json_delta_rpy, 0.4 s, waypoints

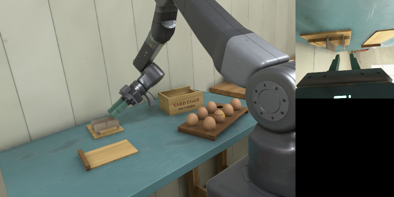R 681 73 80, 16 85 -50, -98 18 0, 32. Base. Camera -143 460 405, 79 -53 -30, -59 -80 -11

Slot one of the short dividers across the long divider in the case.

{"arm": {"position": {"x": 5.6, "y": 34.1, "z": -41.3}, "rotation": {"roll": 0.0, "pitch": 0.2, "yaw": 0.1}}, "base": {"forward": 0.1, "left": -0.1, "turn_left": 0.0}}
